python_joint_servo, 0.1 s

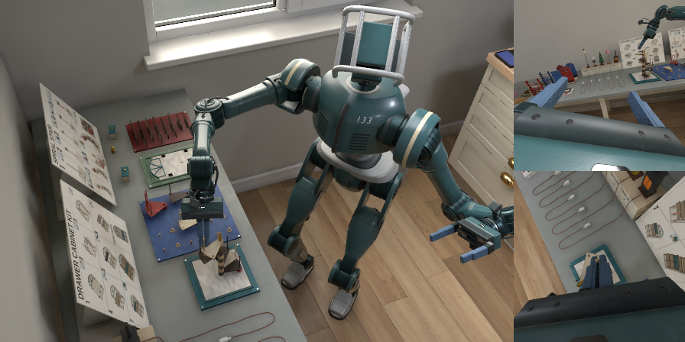R joints 87 28 -73 68 -98 71 -1, 658 -121 228, 41 34 -85, 64 -77 0, 3. L joints -17 29 69 123 112 -79 115, 319 435 287, 86 -51 -7, -49 -77 -41, 110. Torso joints 371. Base. Camera 1294 454 1411, -58 -38 -73, -58 82 4
right.servo_j([1.522, 0.491, -1.279, 1.187, -1.703, 1.245, -0.025])
right.gripper.move(0.003)
left.servo_j([-0.296, 0.506, 1.210, 2.138, 1.951, -1.384, 2.001])
left.gripper.move(0.110)
torso.move(0.371)
base.move(0.000, 0.000, 0.000)

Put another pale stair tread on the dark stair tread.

right.servo_j([1.490, 0.499, -1.287, 1.200, -1.718, 1.213, -0.023])
right.gripper.move(0.005)
